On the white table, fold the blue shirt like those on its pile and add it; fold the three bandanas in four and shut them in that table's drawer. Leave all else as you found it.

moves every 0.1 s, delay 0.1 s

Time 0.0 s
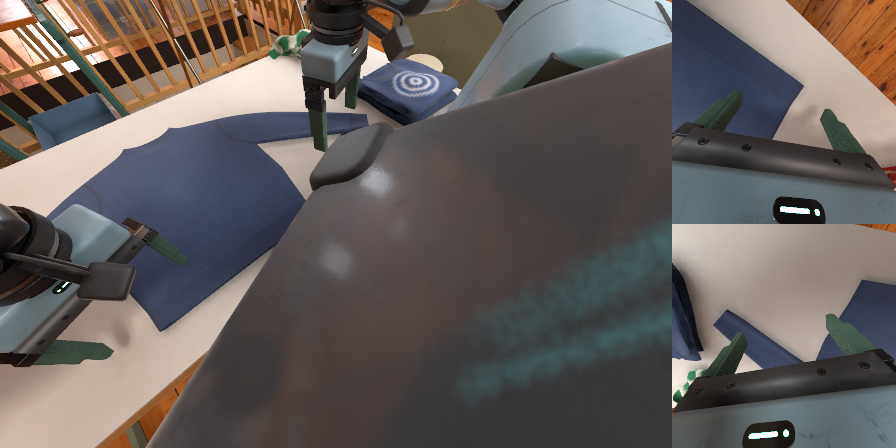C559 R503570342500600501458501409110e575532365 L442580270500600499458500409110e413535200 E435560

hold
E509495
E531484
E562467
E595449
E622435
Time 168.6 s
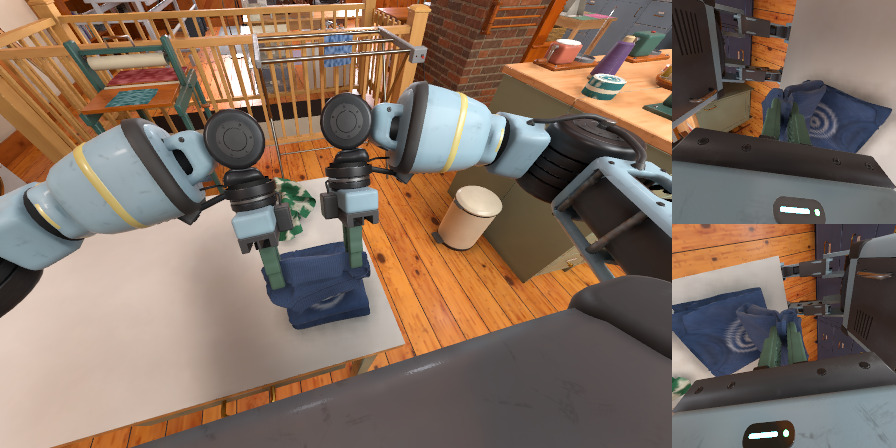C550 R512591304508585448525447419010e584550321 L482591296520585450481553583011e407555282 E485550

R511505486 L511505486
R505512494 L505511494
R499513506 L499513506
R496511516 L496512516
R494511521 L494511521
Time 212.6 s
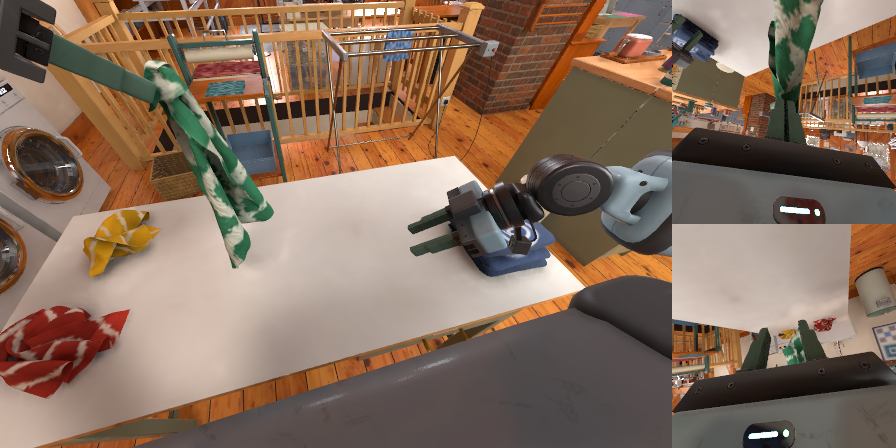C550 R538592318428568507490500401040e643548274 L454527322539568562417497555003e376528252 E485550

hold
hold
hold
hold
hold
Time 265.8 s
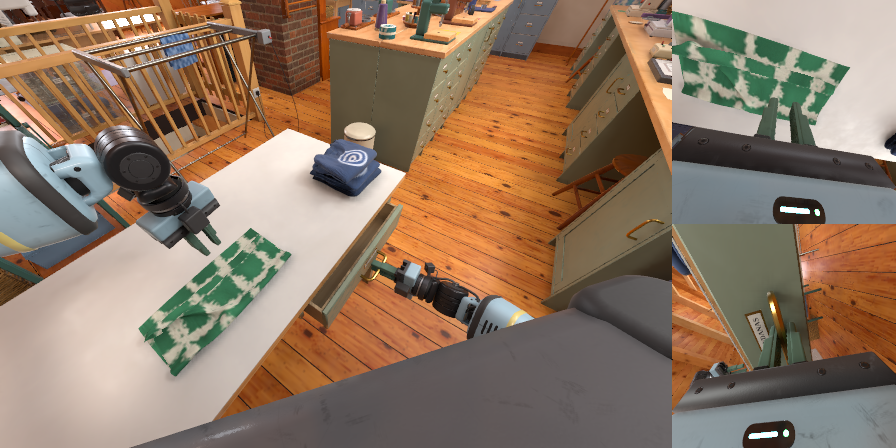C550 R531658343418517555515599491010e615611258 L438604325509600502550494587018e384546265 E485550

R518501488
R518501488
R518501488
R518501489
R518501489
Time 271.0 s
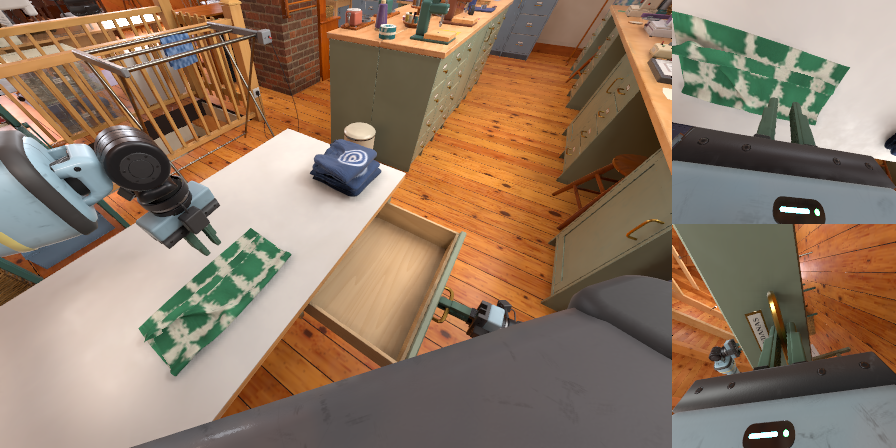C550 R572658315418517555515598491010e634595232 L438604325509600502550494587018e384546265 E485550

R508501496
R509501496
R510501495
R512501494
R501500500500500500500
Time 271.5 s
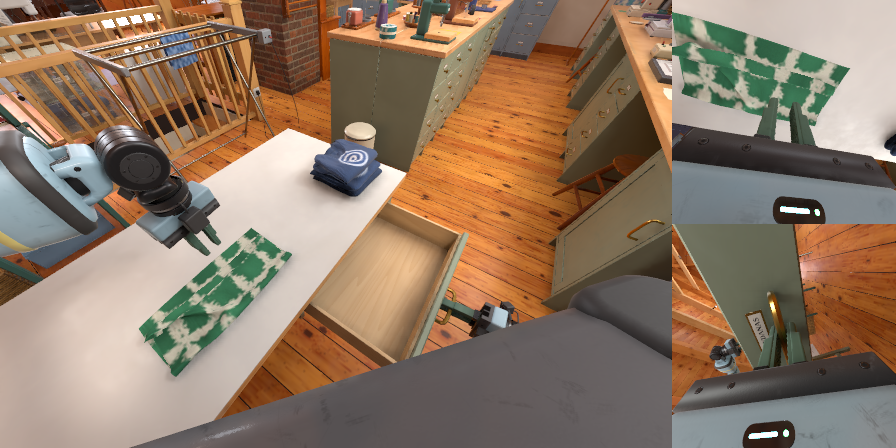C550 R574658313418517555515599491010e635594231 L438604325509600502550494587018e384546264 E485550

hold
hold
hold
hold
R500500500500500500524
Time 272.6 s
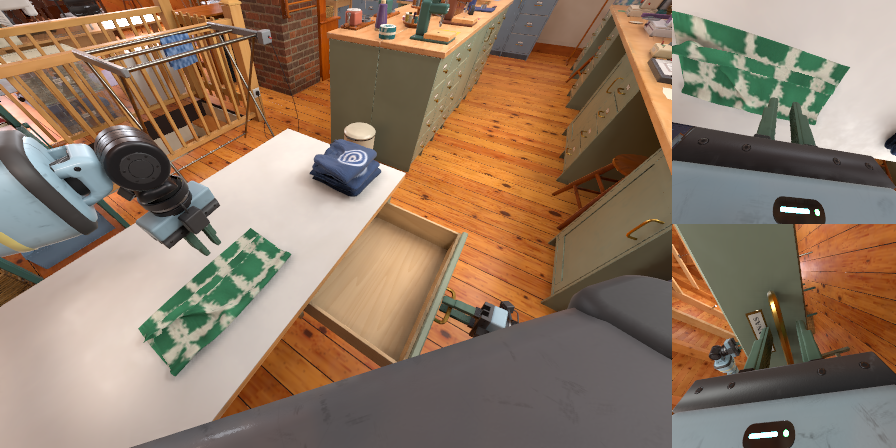C550 R573658314418517555515598491034e634594232 L438604325509600502550494587018e384546265 E485550

R520498487
R524495484499500500500
R523490484498500498500
R517478489496500495500
R509466494494499492500
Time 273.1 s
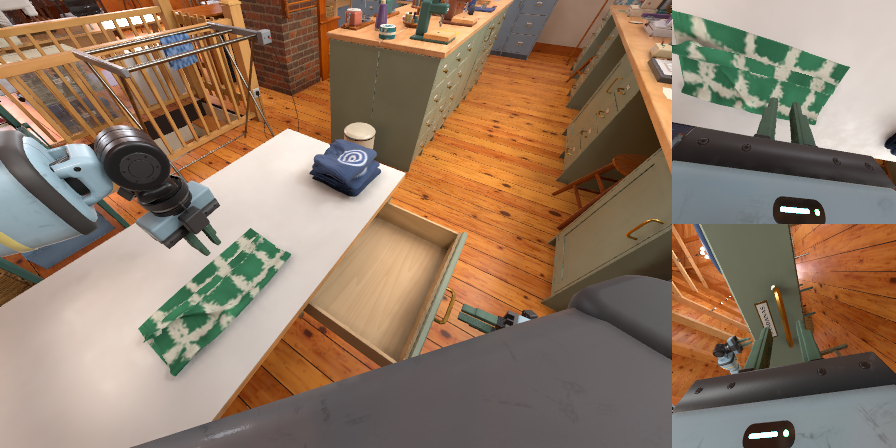C550 R584652307419522555518597487034e640583227 L438604325509600502550494587018e384546265 E485550

R503458497493498490500e520448495
R500454498493499490500e514450490
R499457498492500491500e511451494
R498464499491501491500e508455499 Le500502500
R497473501492501493500e504466503
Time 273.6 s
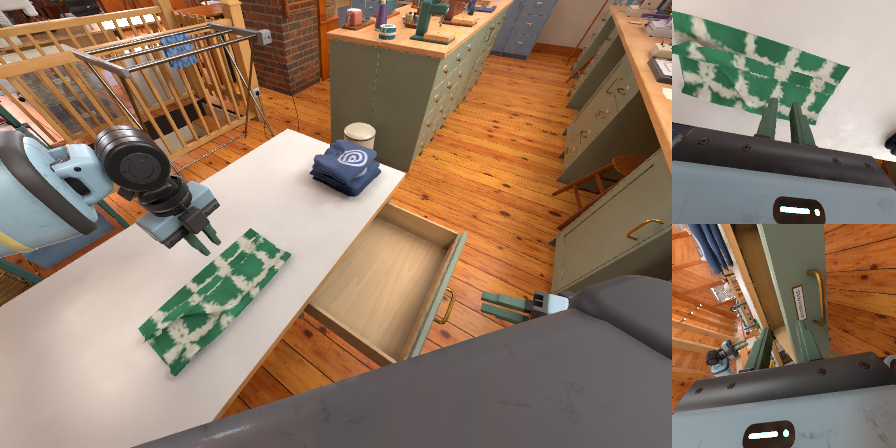C550 R585630306425545549536589473034e648555225 L438604325509600502550494587018e384547265 E485550

R495480502493502495500e502478500
R495484501493502495500e499491495
R494484502493503495500e499495491
R493485503492503495500e500497494
R491486503492502495500e500500499
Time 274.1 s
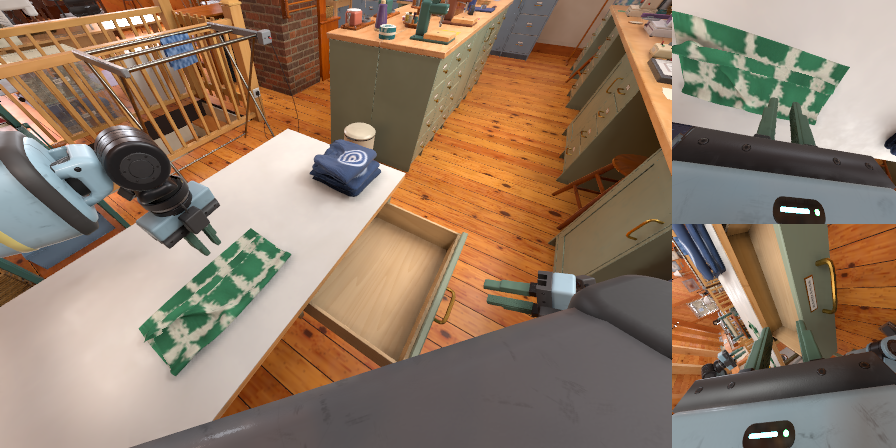C550 R582621307432557546543582461034e648549224 L438604325509600502550494587018e384547265 E485550

R490486504492503495500e501500501
R488485505492503494500e502497510
R485484506491503493500e503500517
R481485507490504493500e503506524
R477485510489504492500e503511537
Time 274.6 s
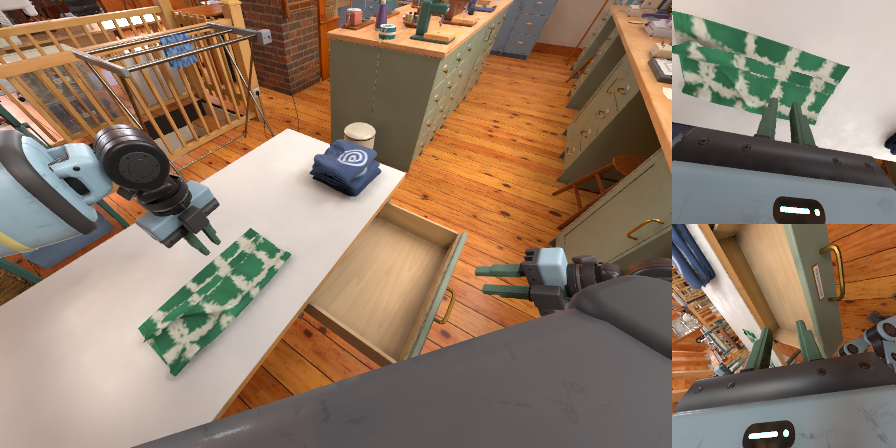C550 R574611310443572538549568446034e649549230 L438604325509600502550494587018e384547265 E485550

R477488510489504492500e501511542
R481491509492504493500e499507540
R488495505495503496500e499503526
R495498502
R499501500499500500500
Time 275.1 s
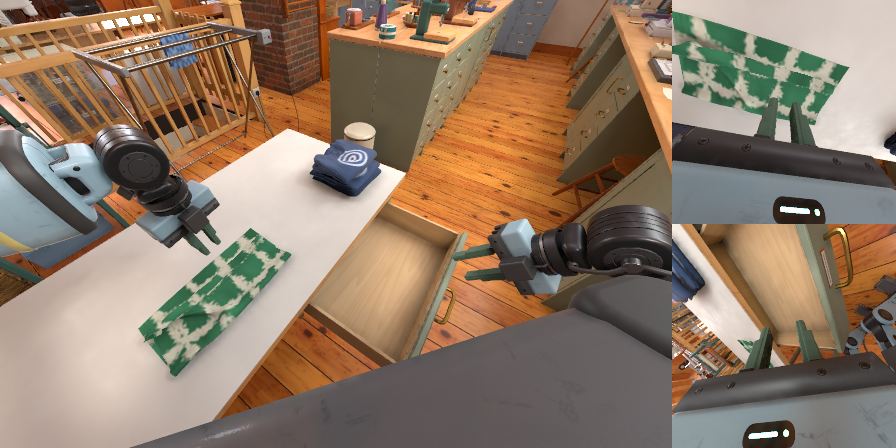C550 R566607314452582532552555435034e650552247 L438604325509600502550494587018e384547265 E485550

R500500500
hold
L503502502500500500540
L508507505500501501540
L514514508499501502540
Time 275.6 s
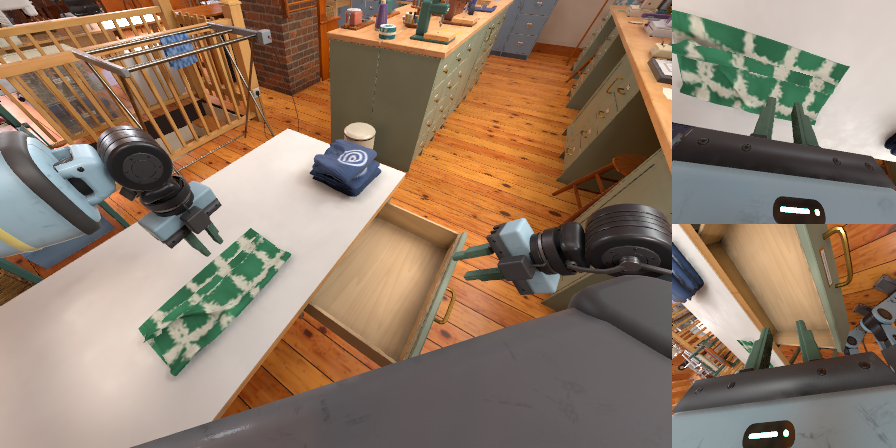C550 R566607314452582531552555435034e650552247 L440606326508600502550494586038e385548266 E485550

L519520511499502503540
L519525511499502504528
L516526509500502504500e520508516
L512527505500502503500e516508512
L507528502500501503500
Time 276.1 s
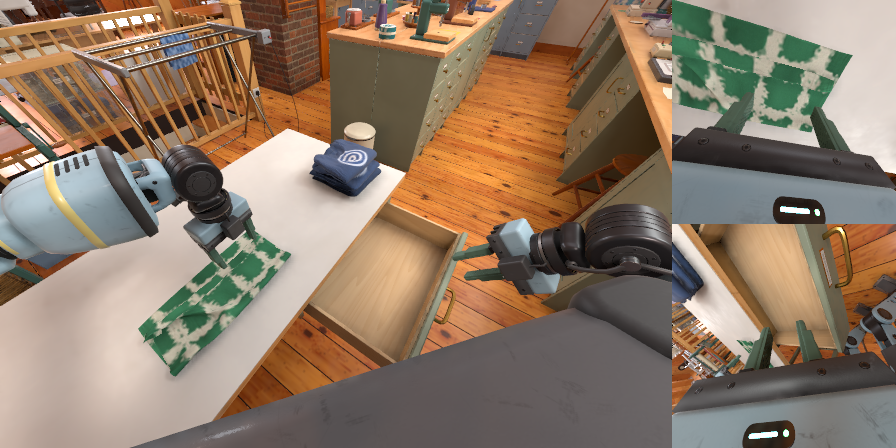C550 R566607314452582531552555435034e650552247 L449619331502600500553499585080e396552275 E485550

L504527499499501502500
L502521499
L501514499
hold
L500501500
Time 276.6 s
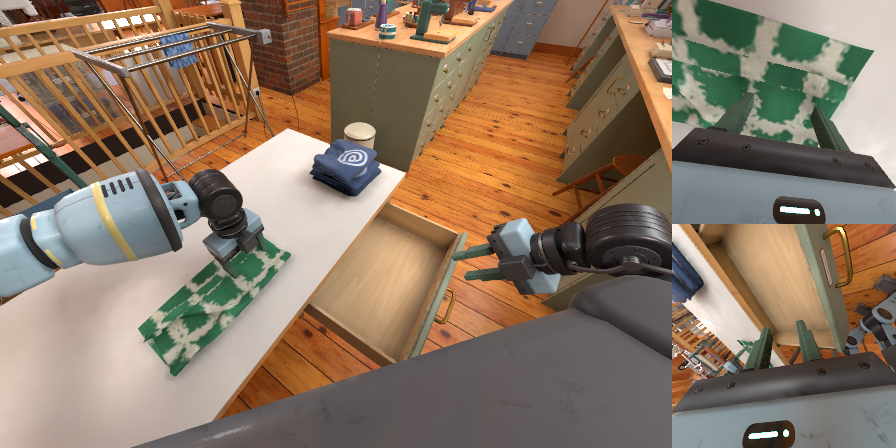C550 R566607314452582531552555435034e650552247 L450628331500600499554501584080e398557276 E485550

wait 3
L500502500
L500503500
L500503500
L500502500
L500503500
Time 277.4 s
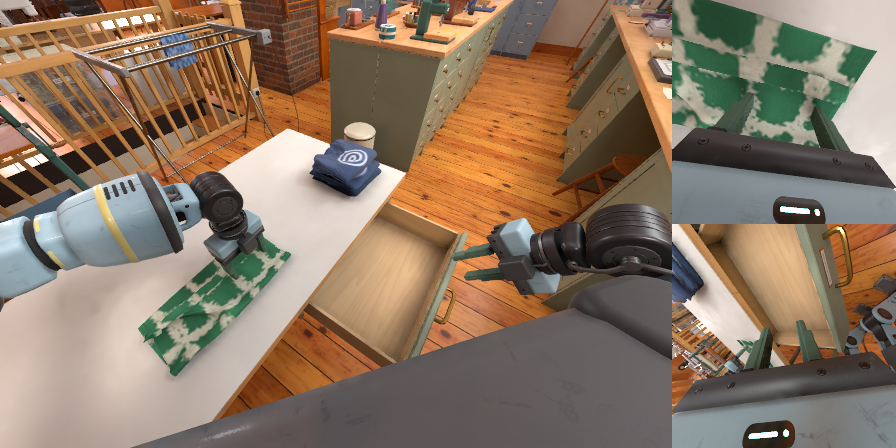C550 R566607314452582531552555435034e650552247 L450629331500600500554500584080e398558276 E485550

L500503500
L500503500
L500503500
L500503500
L500500500
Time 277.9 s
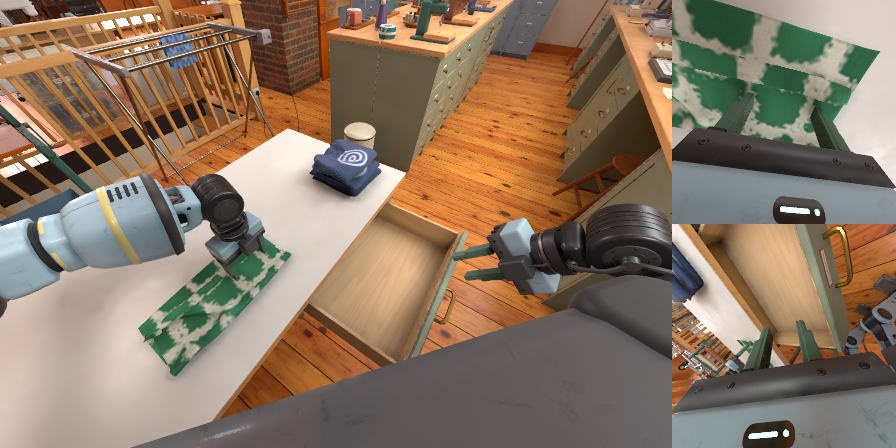C550 R566607314452582531552555435034e650552247 L450631331500600500554500584080e398559276 E485550

hold
hold
hold
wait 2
L498499501
L495498502
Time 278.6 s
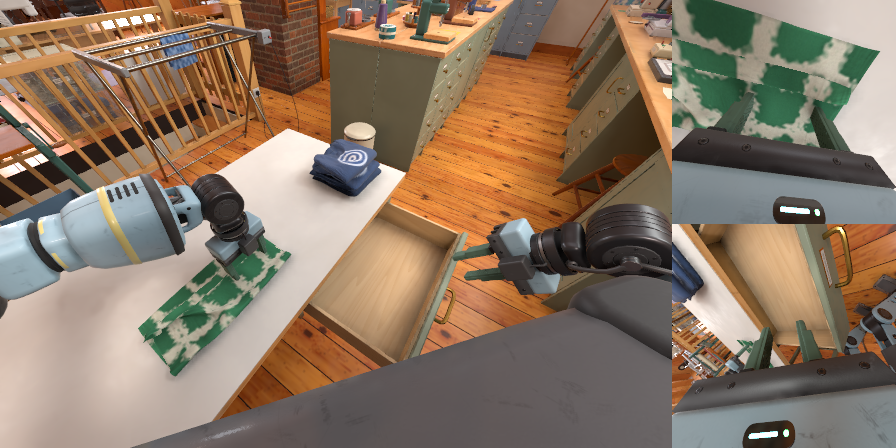C550 R566607314452582531552555435034e650552247 L450630331500600500554500584080e398559276 E485550

L492498504
L490499506
L490500507
L490500507
L490500507501500500500
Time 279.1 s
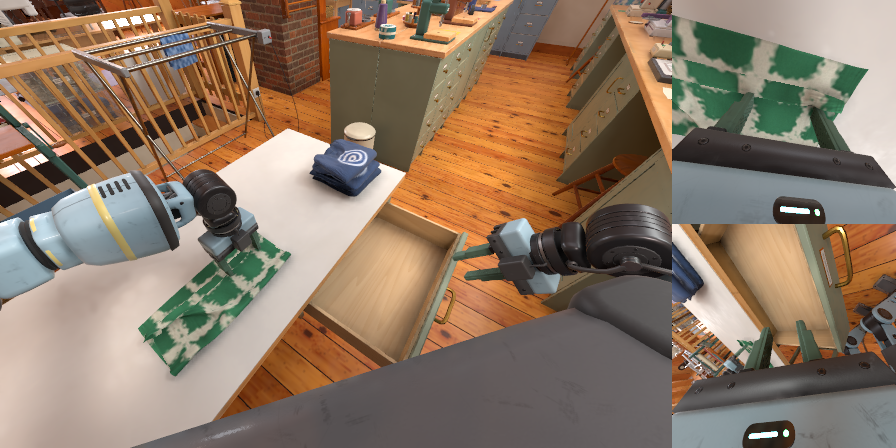C550 R566607314452582531552555435034e650552247 L445630334500600500554500584080e398558275 E485550

L489500507
L489500506
L490500506
L490500507
L490500507
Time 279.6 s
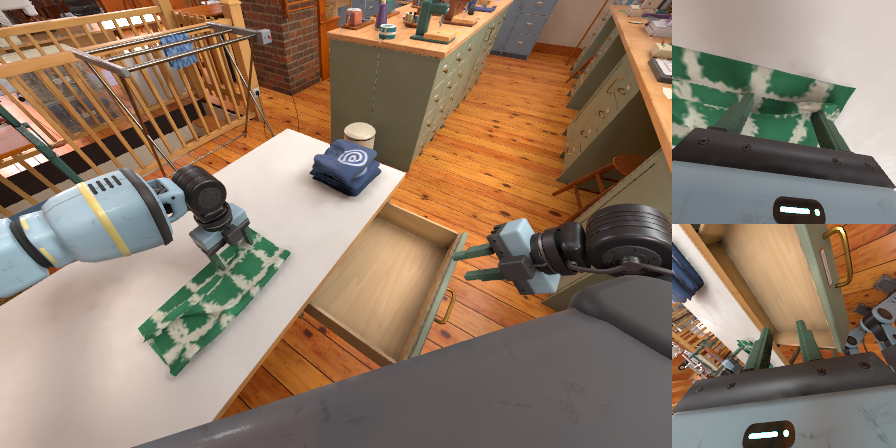C550 R566607314452582531552555435034e650552247 L439630338500600501554500584080e397558275 E485550

L490500507
L489500507
L490500507
L490499506
L490497505
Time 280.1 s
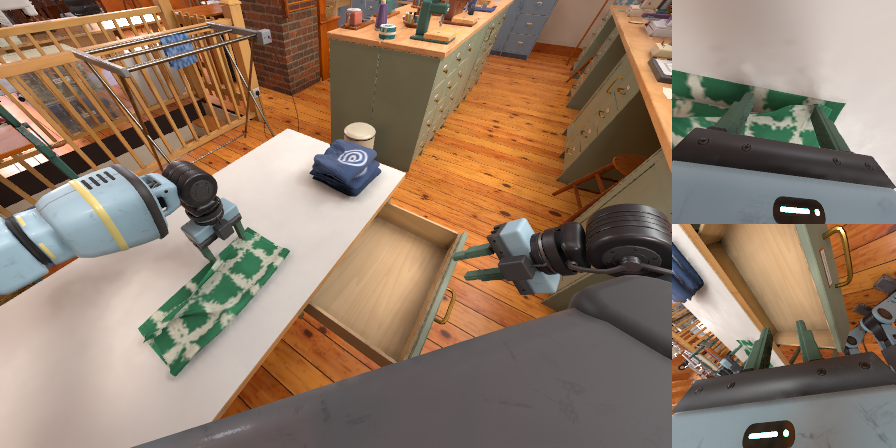C550 R566607314452582531552555435034e650552247 L433630341500600501554500584080e397559275 E485550

L490495504
L490494503
L490494503
L492495502
L494496501
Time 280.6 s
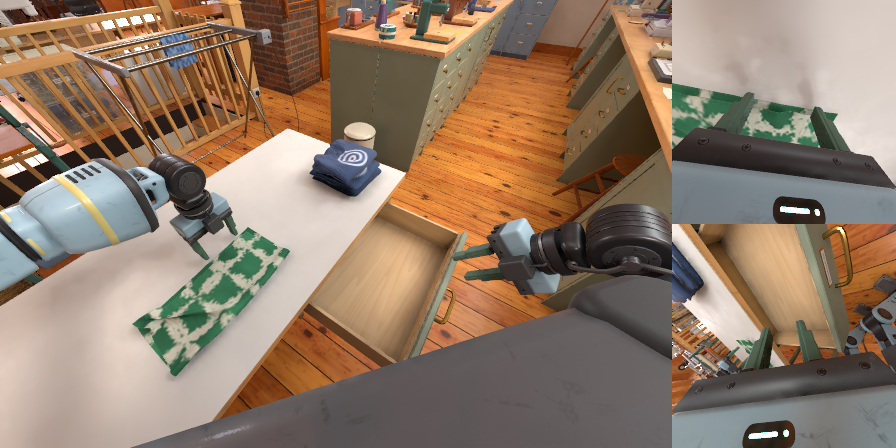C550 R566607314452582531552555435034e650552247 L428627343500600501554499584080e396557274 E485550

hold
L499499501
hold
L500500500
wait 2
R499499500500500501500
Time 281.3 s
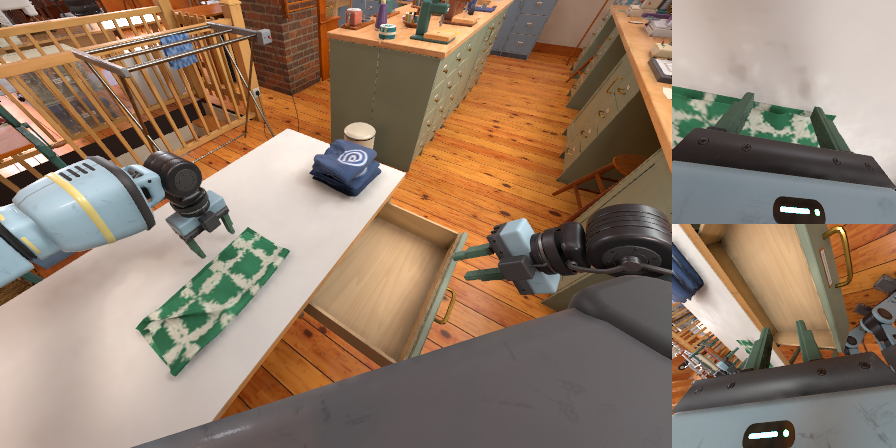C550 R566607314452582531552555435034e650552247 L427626343500600501554500584080e395557274 E485550

R498499500500501503500
R497498501499501504500
R496497501499502505500
R495496501499502506500e500507495
R494495501499502508500e500509493
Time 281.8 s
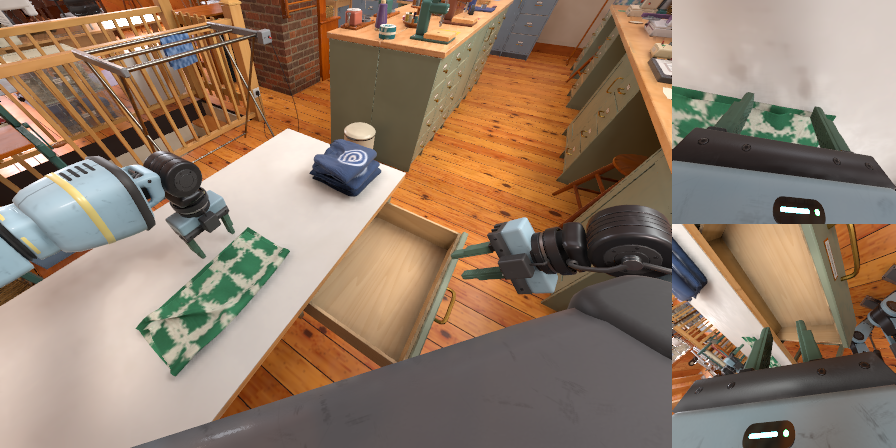C550 R564605314446578531546559433034e650553245 L427626343500600501554500584080e395557274 E485550

R493494503499503510500e499507495
R492493504499504511500e499508495
R491492504499504512500e499509494
R491490505499504514500e499512492
R490487507499505515500e498513494
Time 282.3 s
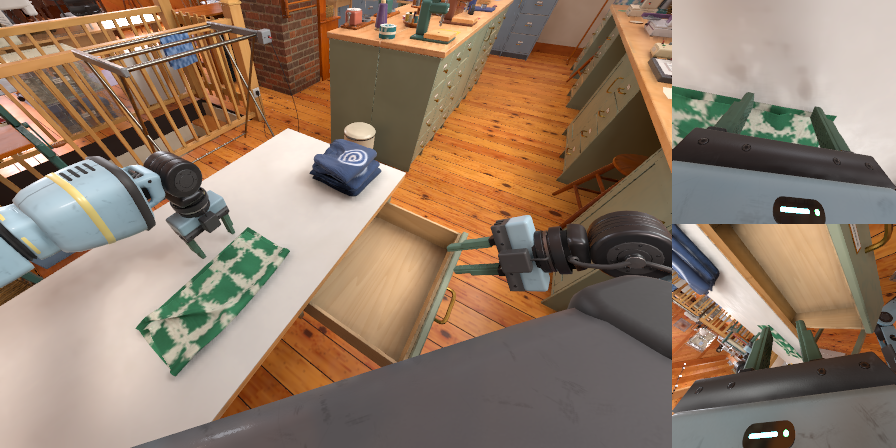C550 R559601316432565534527565429034e649558242 L427626343500600501554499584080e395557274 E485550

R490486508499506516500e497515494
R490484510499506518500e497516494
R491483512499507519500e496519494
R492482514499508520500e495520495
R493480515499508521500e494521496
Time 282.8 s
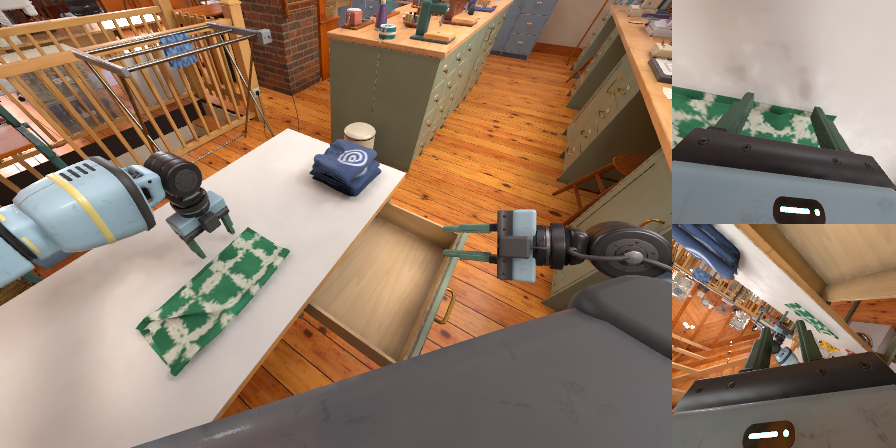C550 R554592322419540543495568427034e647568239 L427626343500600501554500584080e395557274 E485550

R494480517499509522500
R496480519498510523500
R497480520498510523500
R499481522497510523500e489526504
R499482524496510524500e488525507
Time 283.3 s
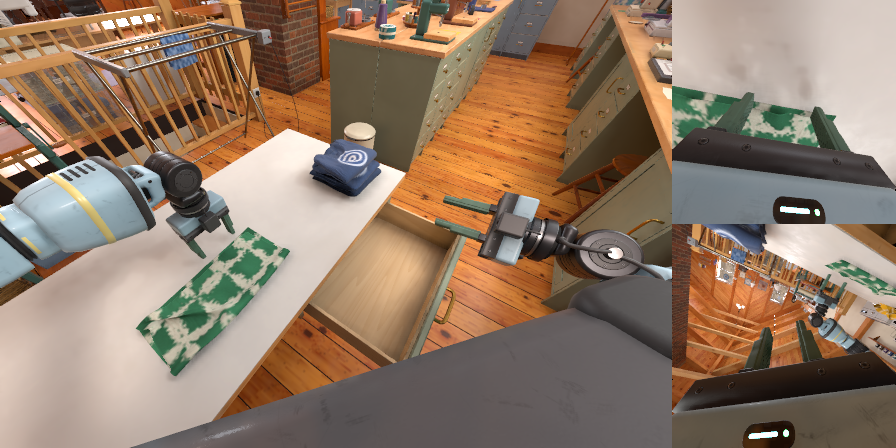C550 R552581333418506557455554429034e642581240 L427626343500600501554500584080e395557274 E485550

R499485525495511524500e486527508
R499488525494511523500e484528510
R498492526492510523500e482527513
R495495526490508522500
R491500526489507521500
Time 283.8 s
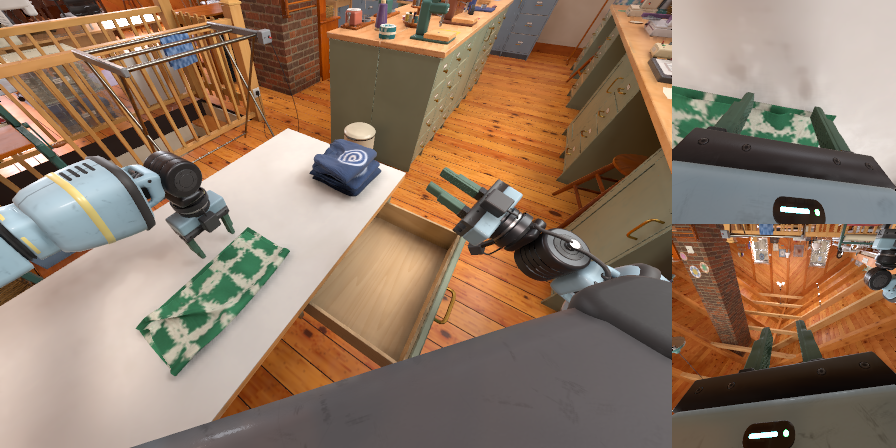C550 R550576347434482572425517436034e633595247 L427626343500600501554499584080e395557274 E485550

R486504526488506520500
R480506524486505518500e476521525
R473509522484503516500e476518528
R466511519483500513500e475515530
R459512516483498511500
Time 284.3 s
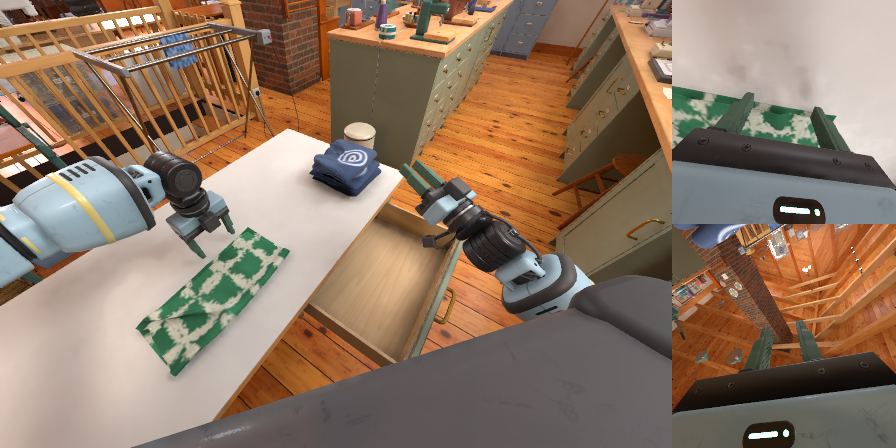C550 R537579360446483582422474443034e619607261 L427626343500600501554500584080e395557274 E485550

R453513511483496508500
R447513506483494506500e472504534
R443511500482492504500e470502534
R440509494482490502500e470498535
R439508488483488499500e472494536
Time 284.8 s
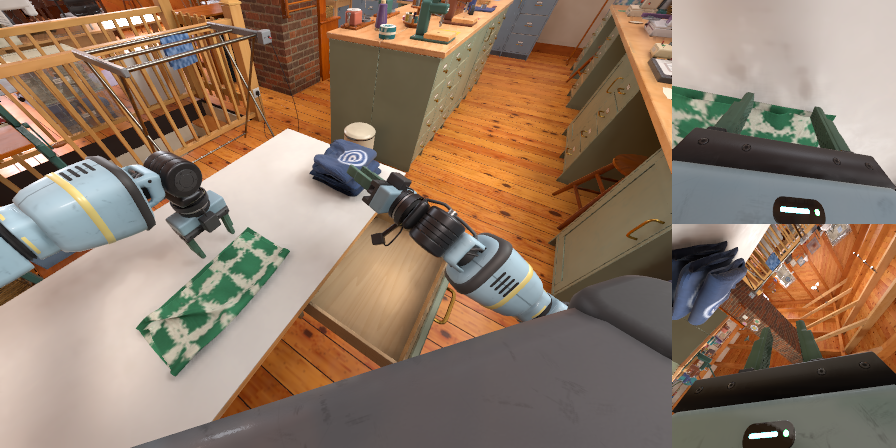C550 R507586362437503577433448447034e603609280 L427626343500600501554500584080e395557274 E485550

R439508483485487496500e472490535
R440507477486486494500e472487534
R443507472487485492500e472483533
R448509468488485490500e473481532
R454509465490485488500e474479530
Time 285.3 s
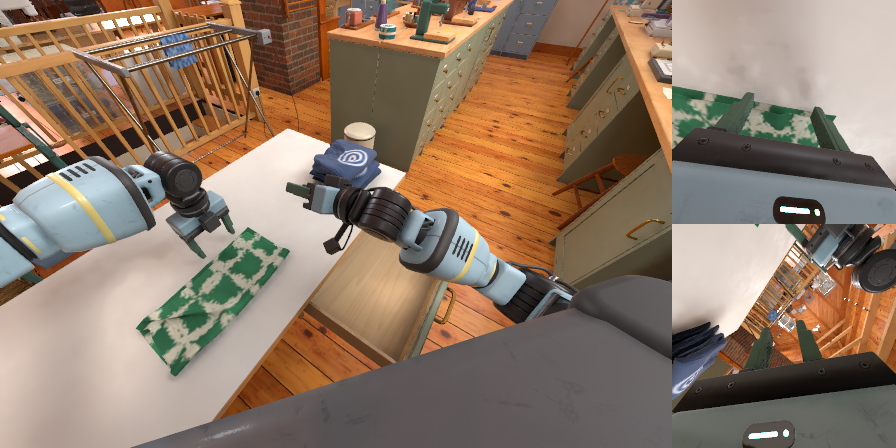C550 R475590349422530555440442445034e587602298 L427626343500600501554500584080e395557274 E485550

R460510463492485486500e474477527
R467510462493485484500e475475525
R474512463494486483500e476473523
R480513465496487483500e477473521
R486513467497487483500e478473519
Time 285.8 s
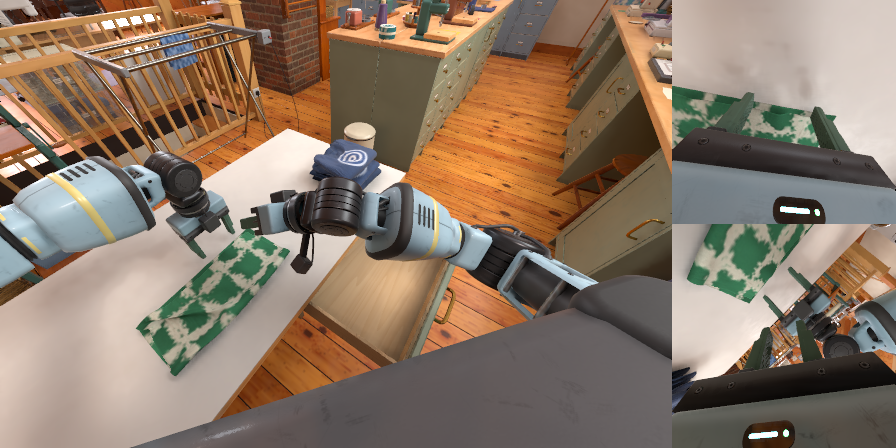C550 R458596329424558528440452436034e573589311 L427626343500600501554500584080e395557274 E485550

R492514470498488482500e480473516
R498513474499489482500e481472514
R502512477500490482500e482473512
R505512481500492483500e483475510
R507510484501493484500e484475508
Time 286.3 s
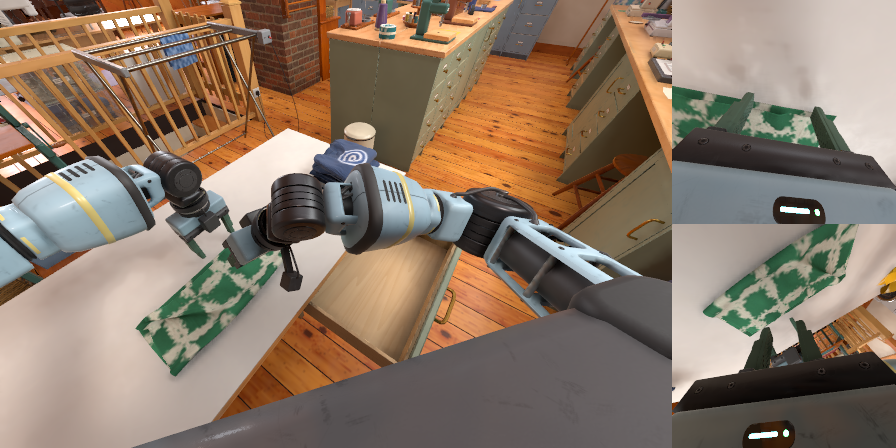C550 R457603315443581514441472425034e563574318 L427626343500600501554500584080e395557274 E485550

R510510487501493484500e486476506
R511508490501494485500e487478505
R511507493501496487500e489480504
R511506494501496488500e490482503
R511504496502497489500e491484502
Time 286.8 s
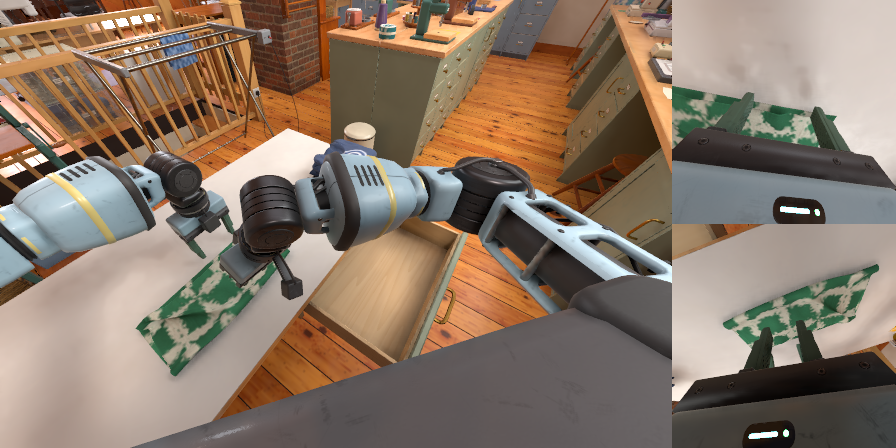C550 R462608310465593512444489418034e557563321 L427626343500600501554500584080e395557274 E485550

R510503497502497490500e492487502
R508502498501498492500e493489501
R507502499501499494500e496491501
R505501499501499496500e496493500
R504501499500499496500e497496500
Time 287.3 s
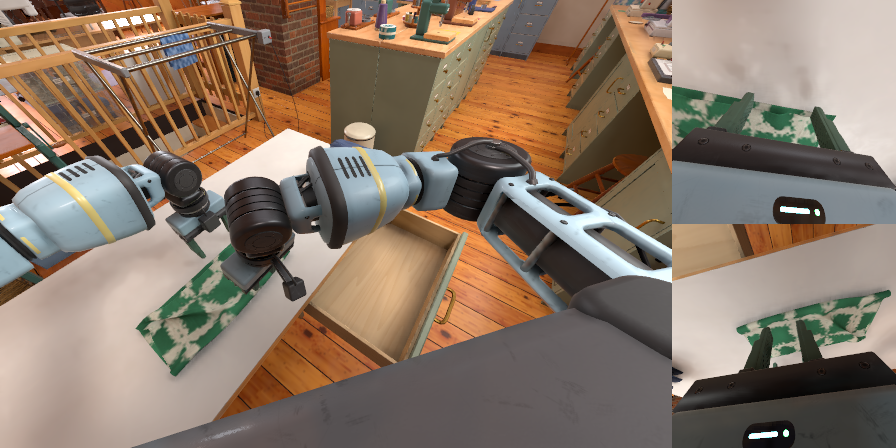C550 R467609309478597513446499416034e554557321 L427626343500600501554500584080e395557274 E485550

Re499497500
hold
R500500500
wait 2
R495503499500500499506 L498496496498500498460
R488508499499500498500 L496493491497500496500
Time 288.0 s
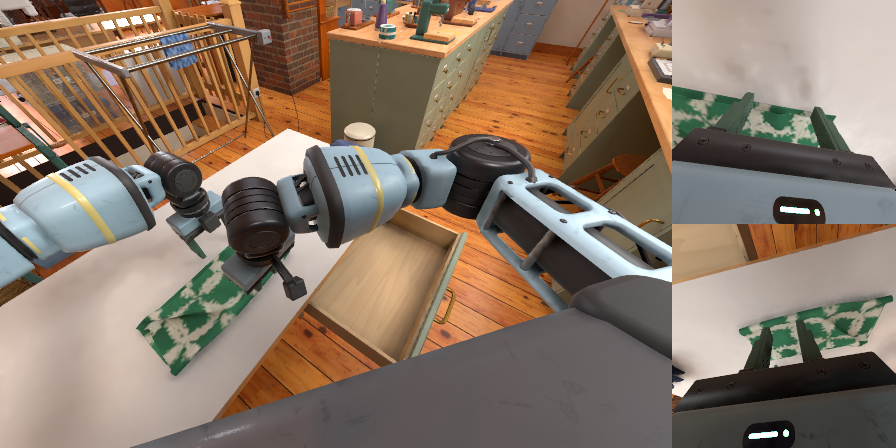C550 R467609309480597513446500416034e552557321 L427626343500600500554500584080e395557274 E485550

R481512498498500497500 L495491485496500495500
R477515498498500497500 L495490480496500493500e483494487
R477516498498500497500 L496492477495500493500
R478517498498500497500 L497497475495500494500
R479517498 L500501474497500496500
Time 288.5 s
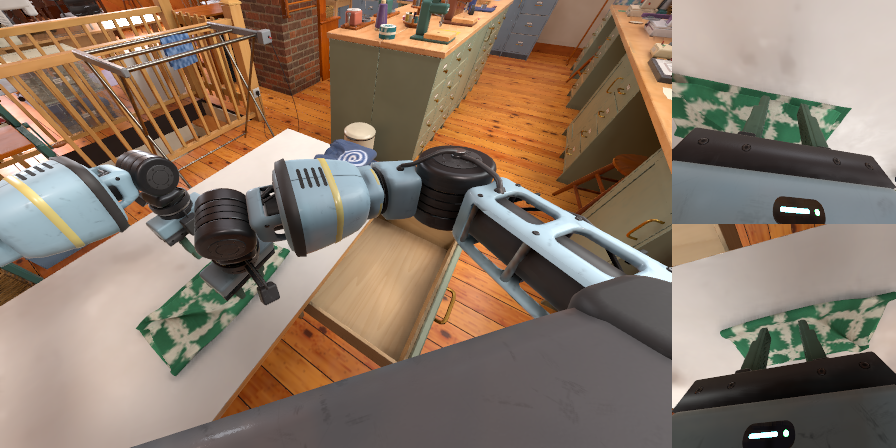C550 R456617308486599509446500416040e539561317 L425622333511599493554500584040e387555267 E485550

R480516498 L502504474
R485513499 L504506478
R490510499500500500500 L504506484
R495505500 L502503491
hold
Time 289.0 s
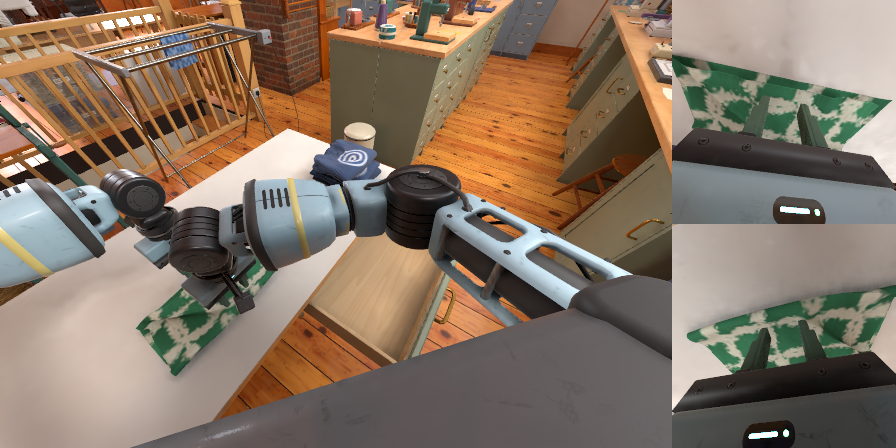C550 R448624307487599509446500416040e531564313 L426624322513599491554500584040e381557260 E485550

R500500500
hold
R500501500 L500502500
R499508499 L502508502
R499516499 L503515503
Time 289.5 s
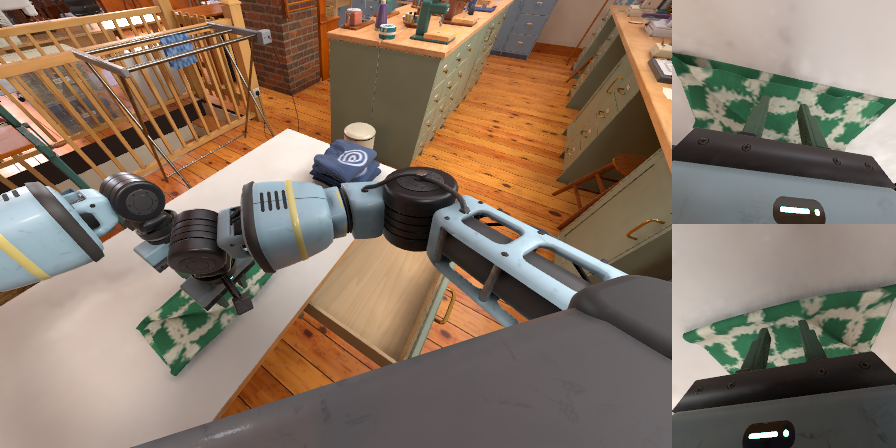C550 R448626307487599509446500416040e531565313 L426625322513599491554500584040e381558261 E485550

R499517500 L503517503
R499514501 L502514502
R500511500 L501511500
R500509500 L500510499
R500508500 L500508499
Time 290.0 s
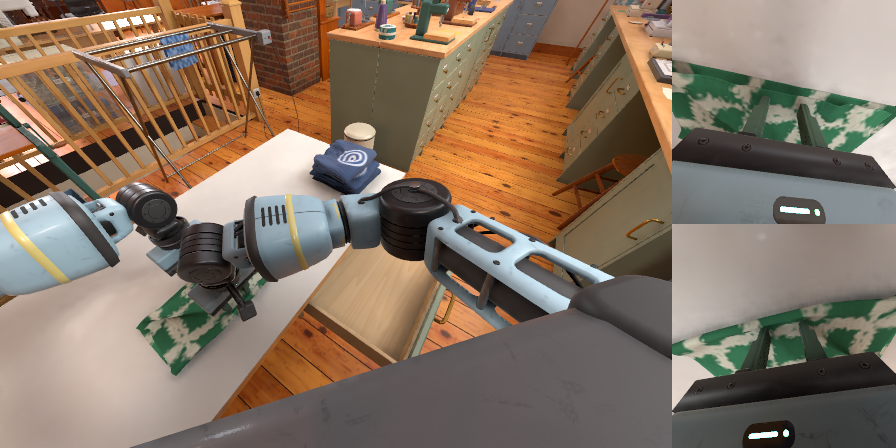C550 R447632307487599509446501416040e530568312 L427631324513599492554499584040e382561262 E485550

R500506500 L500506499
R501505500 L499505499
R501504500 L499504499
hold
R501503500 L499503500
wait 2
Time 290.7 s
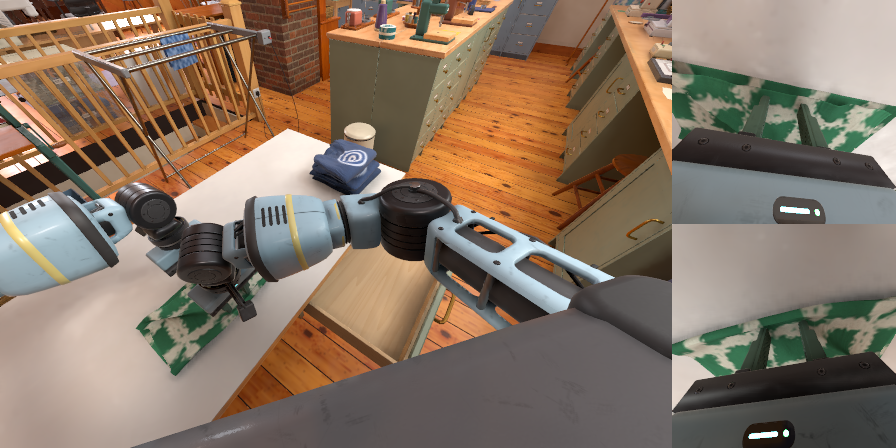C550 R447631307487599509446501416040e531568312 L427631323514599492554500584040e383560262 E485550

hold
R501503500499500500490 L500503499499500500490
R501503500499500500490 L500503499499500500490
R500503500499500500490 L499503500499500501490
R500503500500500500490 L499503499499499501490
R500503499500500500490 L499503499499499500490
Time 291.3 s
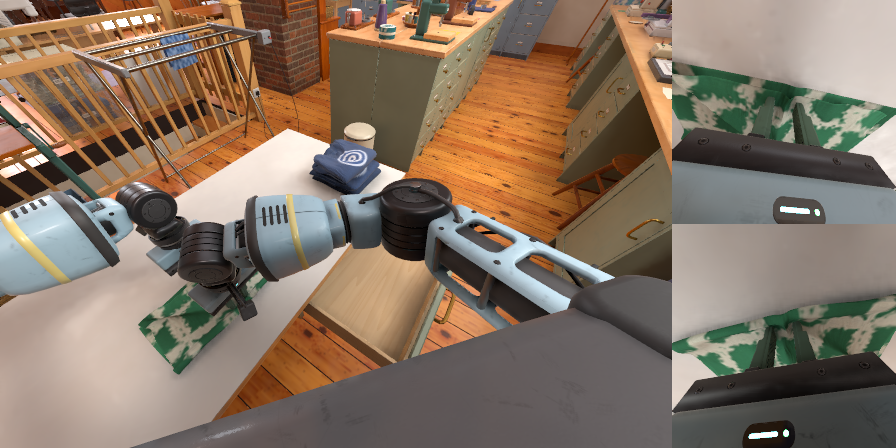C550 R447631307486599509446500416021e531568312 L427631323513599492554500584020e383560262 E485550

R500503499499500500490 L499503499499500500490
R500503500499500500493 L499503499500500500491
R500503500500500500494 L499504499500500500495
hold
L499503499
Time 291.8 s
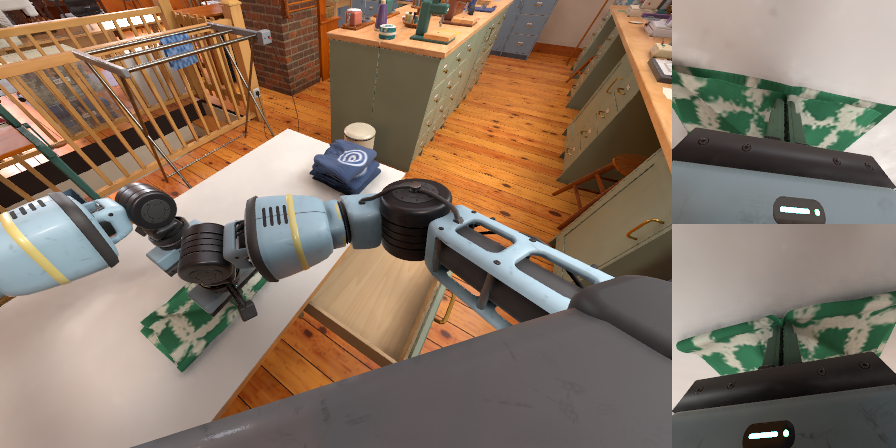C550 R447631307486599509447500415002e531568312 L427631323514599492554500584003e383561261 E485550

hold
hold
L499504499
hold
R501503500499501499500
L499503499
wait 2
R501503500500500500500
L499504499
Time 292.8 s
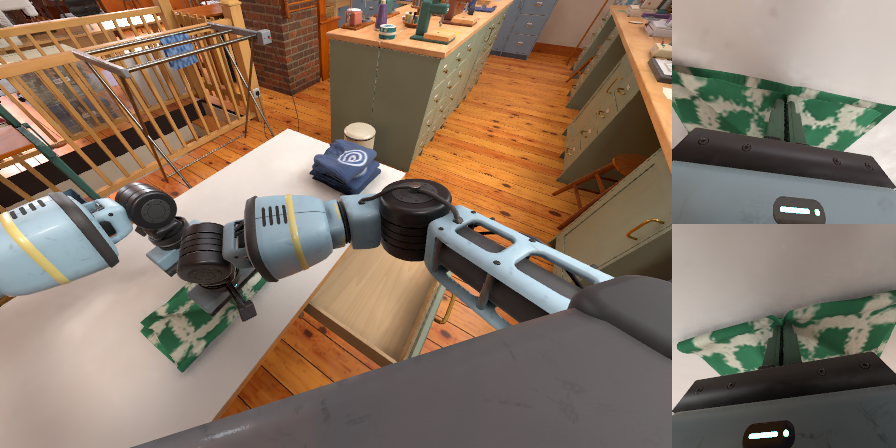C550 R447631307487599509446500416002e531568312 L427631323514599492554500584003e383561261 E485550

hold
hold
R501504500 L499503499
hold
hold
R501503500 L499504499
hold
hold
L499503499
hold
hold
L499504499
hold
hold
R500504500 L499503499
hold
R501503500
L499504499
hold
hold
L499503499
hold
R501504500
L499504499
R501503500
hold
hold
L499503499
hold
R501504500
hold
R501503500
L499504499
hold
hold
hold
R501504500 L499503499
hold
hold
R501503500
L499504499
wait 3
R501502500500500499512 L499502499499500500511
R501500500 L499501499
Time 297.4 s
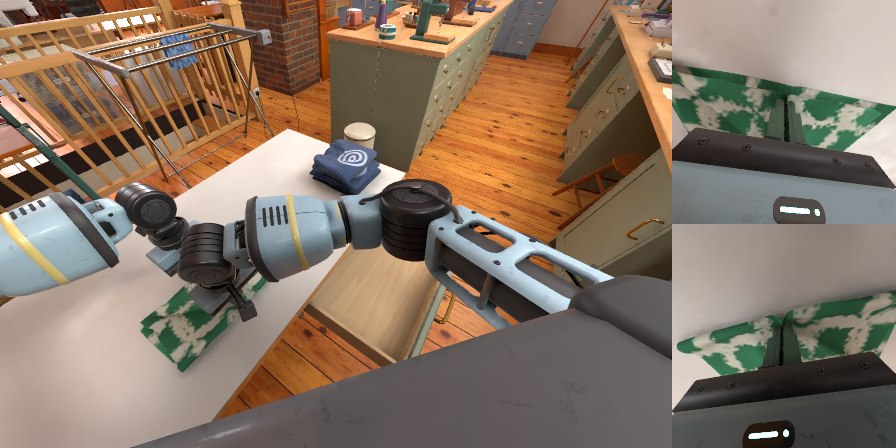C550 R447631307486599509446500416002e531568312 L427631323514599492554500584006e383561261 E485550

R500499500 L500499500
R500497501 L500497500
hold
hold
hold
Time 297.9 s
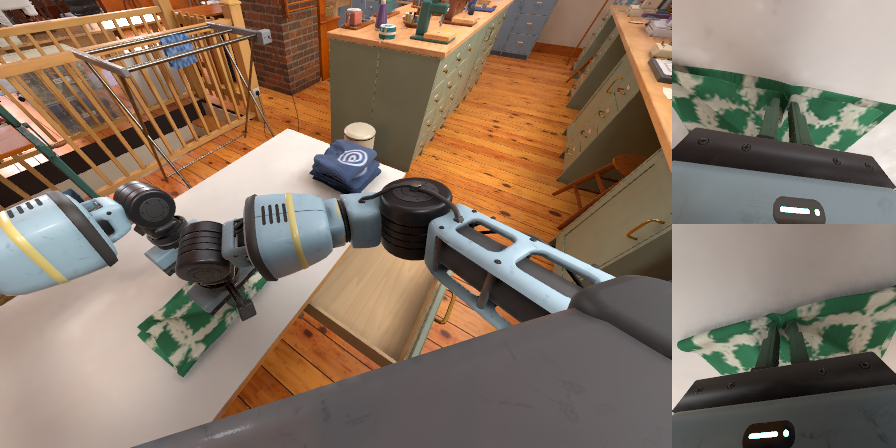C550 R447630307487599509446500416014e531568312 L427630323514599491554500584014e383560261 E485550

R500498499499500500540 L500499500500500501540
R500497499498500499540 L500497500501500502540
R500495500498500498540 L500495500502500503540
R500493499498500497535 L499494500502500503539
R500493498497500496500 L498494500503500504500
R500494498497500495500 L498494500504500505500
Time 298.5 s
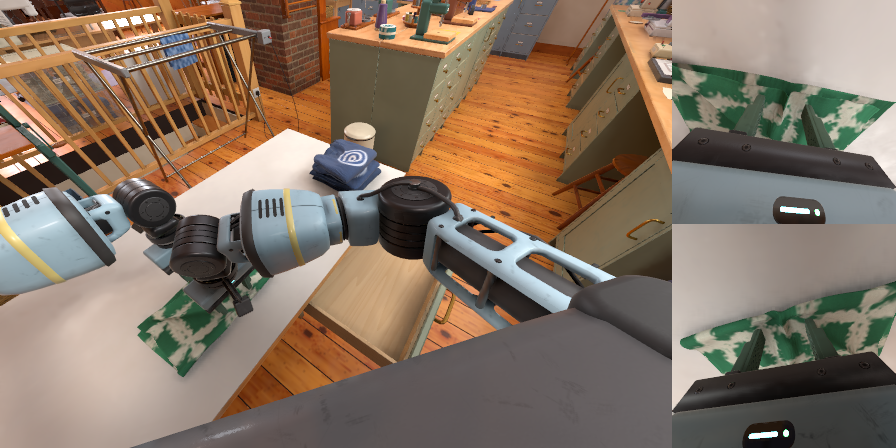C550 R447628306490599505446499416070e529566311 L427627323509599494554500584067e382558261 E485550

R500495499497500495500 L499495500503500505500
R500496499498500496500 L500496499502500504500
R500498499499500498500
hold
R500500500
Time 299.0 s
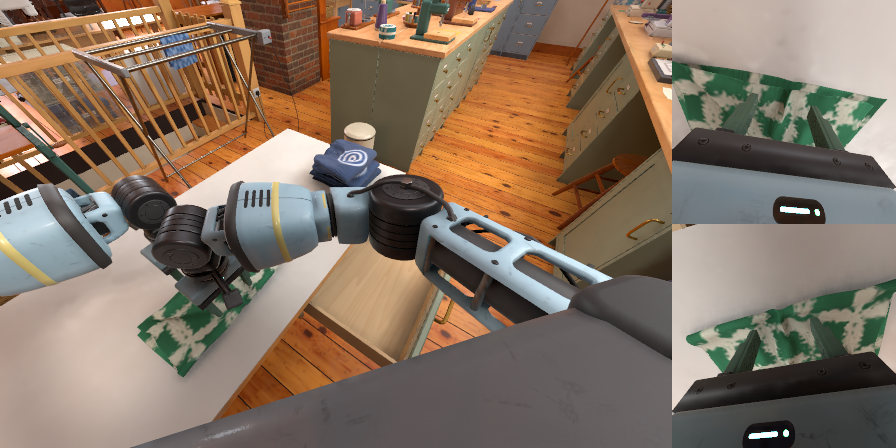C550 R447626306497600502446500416070e526565310 L426625322503600498554500584070e381557261 E485550

hold
R500501500 L500502500
R500508501 L500508500
R500515501 L500514500
R500516500 L500516500
R500514500 L500514500
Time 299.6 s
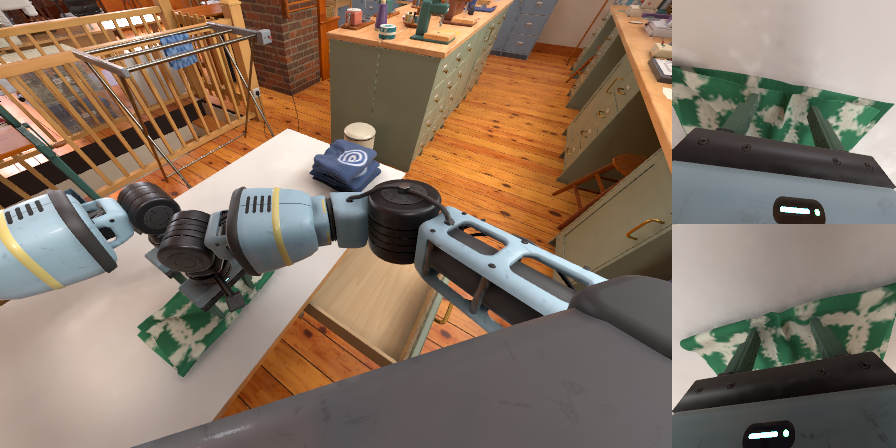C550 R447630306497600501446500416070e526568309 L426630322503600498554500584070e382559261 E485550

R500511501 L500511500
R500510501 L500511499
R500509501 L499510499
R501507501 L499508499
R501506500 L499506499
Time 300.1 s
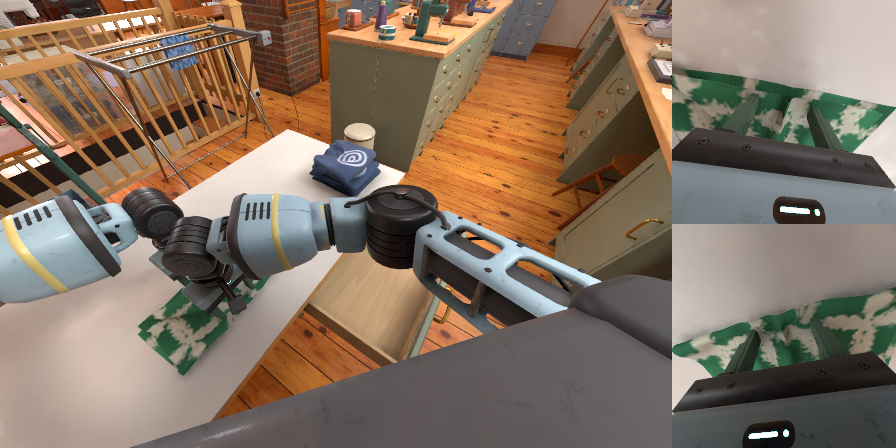C550 R447632306497600502446501416070e525569309 L426631323503600500554499584069e382560261 E485550

R501505501
L500505499
R500504501
L499504499
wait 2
R501504500499500501490 L500505499498500500490
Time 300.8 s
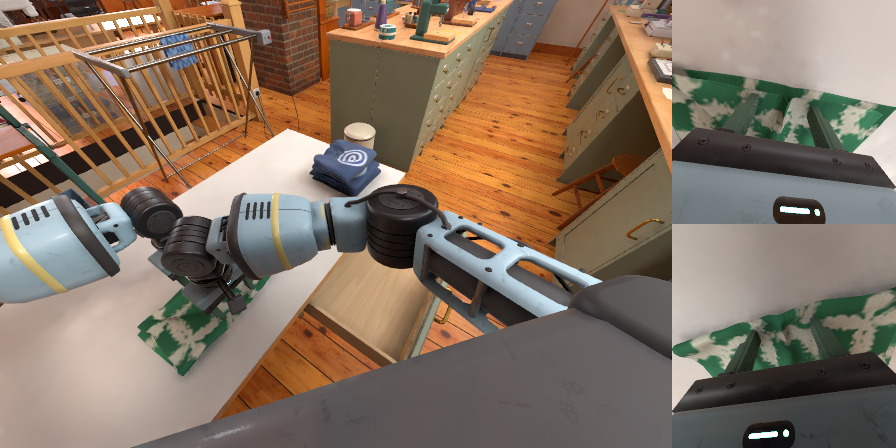C550 R447632306497600502446500416070e525568309 L426631323503600499554499584070e382560261 E485550

R501504500499500501490 L500505499498500500490
R500505500499500500490 L499505499498500501490
R500505500499500500490 L499505498499500501490
R500504500499500500490 L499505498499500500490
R500504500499500501490 L498505498498500500490
